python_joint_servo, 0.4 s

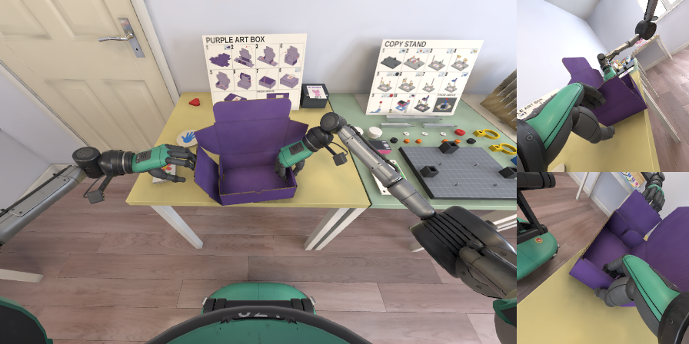R joints 46 29 -40 83 79 -84 -69, 492 -100 787, 0 0 -100, -16 99 0, 4, tips 17 36 124, 27 54 125, 4 55 124, -12 54 121, -26 53 108. L joints 16 59 -20 95 135 -61 -89, 451 210 857, 14 -60 -79, -19 76 -62, 50, tips 15 -14 124, 21 -79 125, 4 -79 125, -12 -80 122, -27 -82 109. Torso joints 234. Base. Head 0 45. Camera 138 0 1277, 61 0 -80, 0 -100 0
right.servo_j([0.802, 0.507, -0.699, 1.444, 1.371, -1.473, -1.198])
right.gripper.move(0.004)
right.move_thumb(0.017, 0.036, 0.124)
right.move_index(0.027, 0.054, 0.125)
right.move_middle(0.004, 0.055, 0.124)
right.move_ring(-0.012, 0.054, 0.121)
right.move_little(-0.026, 0.053, 0.108)
left.servo_j([0.271, 1.033, -0.345, 1.661, 2.359, -1.064, -1.555])
left.gripper.move(0.050)
left.move_thumb(0.015, -0.014, 0.124)
left.move_index(0.021, -0.079, 0.125)
left.move_middle(0.004, -0.079, 0.125)
left.move_ring(-0.012, -0.080, 0.122)
left.move_little(-0.027, -0.082, 0.109)
torso.move(0.234)
base.move(0.000, 0.000, 0.000)
head.move(0.001, 0.785)

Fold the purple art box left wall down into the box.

right.servo_j([0.803, 0.506, -0.700, 1.441, 1.372, -1.474, -1.201])
right.gripper.move(0.000)
right.move_thumb(0.015, 0.065, 0.111)
right.move_index(0.019, 0.036, 0.116)
right.move_middle(0.004, 0.053, 0.123)
right.move_ring(-0.012, 0.052, 0.120)
right.move_little(-0.025, 0.053, 0.108)
left.servo_j([0.482, 1.010, -0.512, 1.763, 2.124, -1.020, -1.300])
left.move_thumb(0.015, -0.014, 0.125)
left.move_middle(0.004, -0.079, 0.126)
left.move_little(-0.028, -0.082, 0.109)
